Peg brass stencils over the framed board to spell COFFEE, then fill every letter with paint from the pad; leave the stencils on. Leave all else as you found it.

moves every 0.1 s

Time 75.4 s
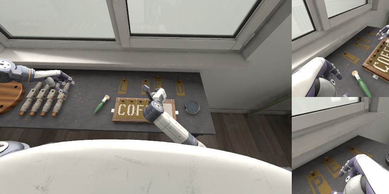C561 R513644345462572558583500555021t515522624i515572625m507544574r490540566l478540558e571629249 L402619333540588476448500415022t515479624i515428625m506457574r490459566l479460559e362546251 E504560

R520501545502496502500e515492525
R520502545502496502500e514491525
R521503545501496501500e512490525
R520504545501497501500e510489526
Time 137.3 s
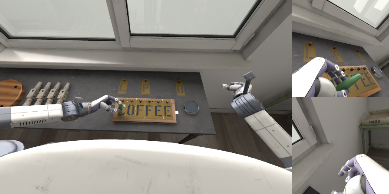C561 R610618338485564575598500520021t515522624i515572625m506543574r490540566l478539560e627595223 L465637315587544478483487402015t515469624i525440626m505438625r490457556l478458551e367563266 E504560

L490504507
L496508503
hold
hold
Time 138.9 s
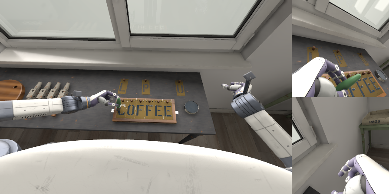C561 R610618338485564575598500520021t515522624i515572625m506543574r490540566l478539560e627595223 L462637323587544478483487402015t515469624i524440626m505439625r490457556l478458551e368561270 E504560

L500504514
L500508506
L500506501
hold
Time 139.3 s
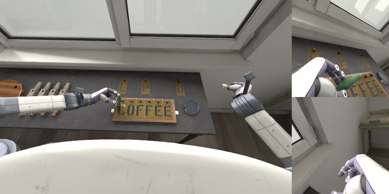C561 R610618338485564575598500520021t515522624i515572625m506543574r490540566l478539560e627595223 L463638327587544478482487402015t516469624i525440626m505439625r490457556l478458551e369563273 E504560

L499498499
L501494501
L516495506
L528498510
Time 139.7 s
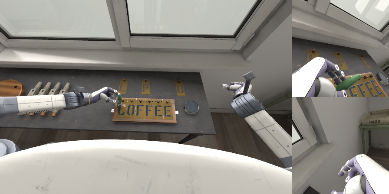C561 R610618338485564575598500520021t515522624i515572625m506543574r490540566l478539560e627595223 L465637328587544478483487402015t515469624i524440626m505439625r490457556l478458551e370563274 E504560

L523504507
L509508503
hold
hold
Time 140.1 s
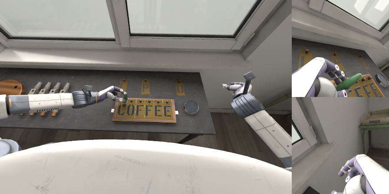C561 R610618338485564575598500520021t515522624i515572625m506543574r490540566l478539560e627595223 L471638330587544478482487402015t516469624i525440626m505439625r490457556l478458551e372567277 E504560

L498499500
L497495500
L489495502
L483498503
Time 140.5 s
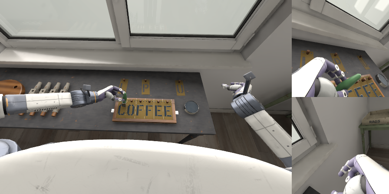C561 R610618338485564575598500520021t515522624i515572625m506543574r490540566l478539560e627595222 L469637330587544478483487402015t515469624i524440626m505439625r490457556l478458551e371565276 E504560

L487504502
L494507501
L499506500
hold
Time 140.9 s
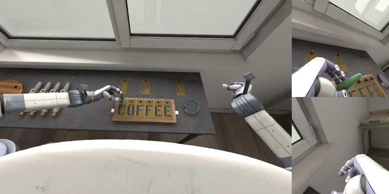C561 R610618338485564575598500520021t515522624i515572625m506543574r490540566l478539560e627595223 L466638331587544478482487402015t516469624i525440626m505439625r490457556l478458551e371564277 E504560

L500499499
L497494499
L484491493
L470490486
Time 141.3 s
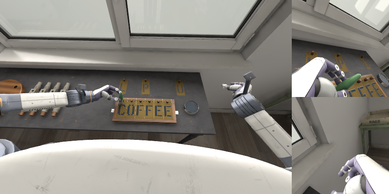C561 R610618338485564575598500520021t515522624i515572625m506543574r490540566l478539560e627595222 L463636329587544478483486402015t515469624i524440626m505439625r490457556l478458551e369561274 E504560

L463491482
L466493483
L478497489
hold
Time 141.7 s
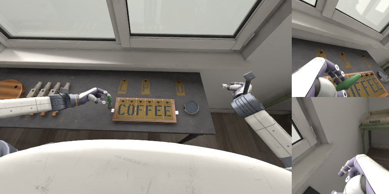C561 R610618338485564575598500520021t515522624i515572625m506543574r490540566l478539560e627595223 L450633323587544479483487402015t515469624i524440626m505439625r490457556l478458551e365555265 E504560

hold
hold
hold
hold
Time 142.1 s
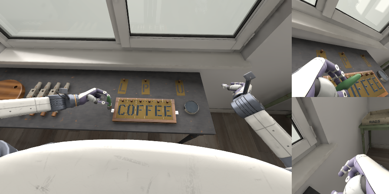C561 R610618338485564575598500520021t515522624i515572625m506543574r490540566l478539560e627595222 L450633323587544478483487402015t515469624i524440626m505439625r490457556l478458551e365555265 E504560

L499500500500501500500
L499500501500502501500
L499500502501504503500
L498501502502507505500
